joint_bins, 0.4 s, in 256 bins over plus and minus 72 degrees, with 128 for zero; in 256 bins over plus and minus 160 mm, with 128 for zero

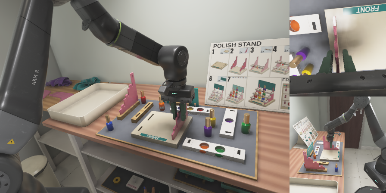R joints 43 44 80 0 57 -19, 403 -416 78, -1 0 -100, 41 91 0, 22. Torso joints 416. Base. Camera -164 -405 436, 90 17 -41, 11 -98 -16

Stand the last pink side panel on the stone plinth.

128 120 123 128 141 128 50 128 128 128 128
